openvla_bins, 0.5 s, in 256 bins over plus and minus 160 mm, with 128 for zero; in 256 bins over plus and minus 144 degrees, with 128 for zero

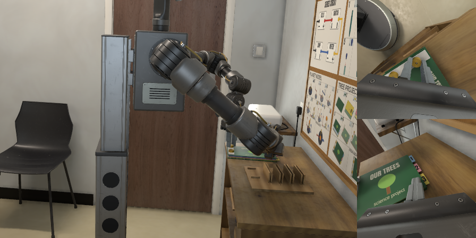R 419 157 1823, 31 35 88, 92 12 -37, 0. L 250 119 1938, -5 98 21, 80 -9 59, 22. Base. Camera 544, 5 -98 -21

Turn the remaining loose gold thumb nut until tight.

128 128 128 128 128 128 0 128 128 129 125 181 139 31 128 128 128
